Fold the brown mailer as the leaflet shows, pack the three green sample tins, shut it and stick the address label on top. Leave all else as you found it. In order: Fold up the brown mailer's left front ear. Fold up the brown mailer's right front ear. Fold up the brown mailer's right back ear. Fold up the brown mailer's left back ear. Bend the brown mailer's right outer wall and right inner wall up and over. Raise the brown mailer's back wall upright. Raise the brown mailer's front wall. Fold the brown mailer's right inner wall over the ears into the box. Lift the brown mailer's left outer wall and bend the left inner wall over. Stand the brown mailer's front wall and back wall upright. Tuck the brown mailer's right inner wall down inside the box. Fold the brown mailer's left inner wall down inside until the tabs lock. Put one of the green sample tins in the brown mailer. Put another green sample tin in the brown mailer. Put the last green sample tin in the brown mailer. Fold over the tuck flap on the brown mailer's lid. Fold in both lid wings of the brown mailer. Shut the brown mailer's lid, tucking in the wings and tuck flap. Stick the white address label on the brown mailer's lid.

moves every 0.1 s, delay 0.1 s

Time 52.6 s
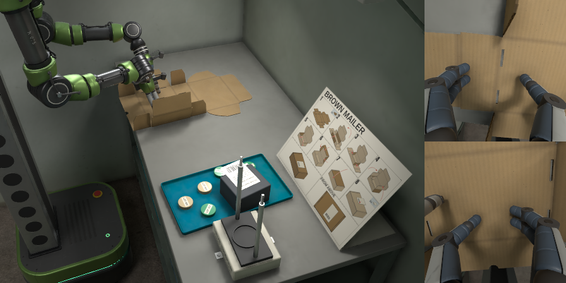C540 R442741592523597507539497408050t500466645i512533647m488534646e378667511 L437739628521597512540502408088t500553646i512448647m488448647e338667612

hold
hold
Rt500499501m500498502
L503498501499500502500t500497500i500503500m500503500
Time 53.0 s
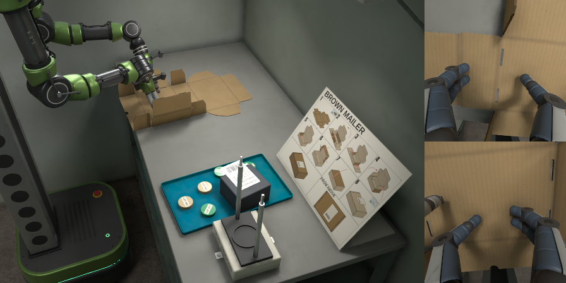C540 R442741592523597507539497408050t500467645i512533647m488534645e378667512 L437738628521597512540502408089t500553646i512448647m488447647e338667611

Rt500498501 L517486505495500510500t500489500i500511500m500510500
L533472510490500520500m500510500
Rm500497503 L545462514487500527500t500489500i500511500m500511500
L546461515487500529500t500489500i500511500m500511500
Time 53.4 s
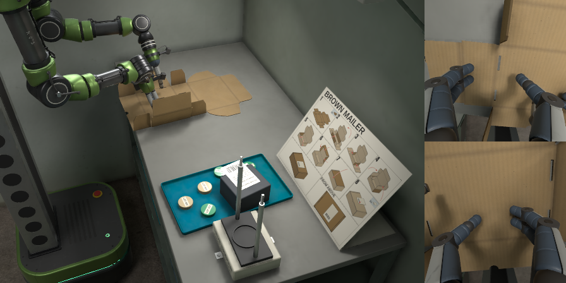C540 R442741592524597507539497408050t500467645i512533647m488534646e378667512 L444733630508600505540501408071t500544646i512457647m488455647e348666615

Rt500498501 L539467513489501525500t500489500i500512500m500512500
Rt500498501 L530477510491501519500t500488500i500512500m500512500
L520492507494500512500t500487499i500513499m500512499
Rt500498500m500497502 L512504505497500506500t500492500i500508500
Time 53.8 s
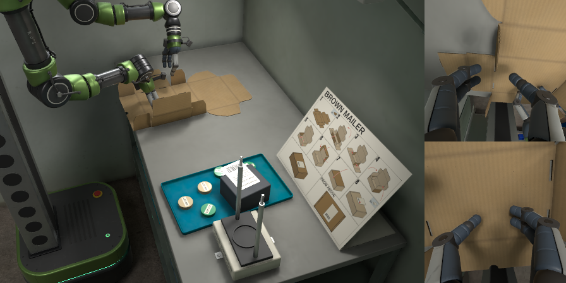C540 R442741592523597506539497408050t500466646i512533647m488533647e378667512 L456723634480598492539501408046t500531646i512470647m488468647e378654626

L506507502t500491497i500507498m500507498
Rt500497500 L503505501500500501500t500497500i500503500m500503500
Lt500497500i500503500m500504500
Lt500498500i500502500m500501500
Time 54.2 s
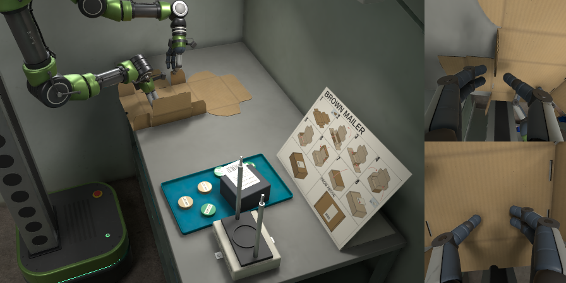C540 R442741592524597506539496408050t500466645i512533647m488533647e378667512 L458725634476596490539501408029t500523645i512477646m488476646e386648628

Lt500487495i500510497m500510497
Lt500497500i500502500m500502500
L500503500i500501501m500501501
L501508501t500501503i500501502m500501502
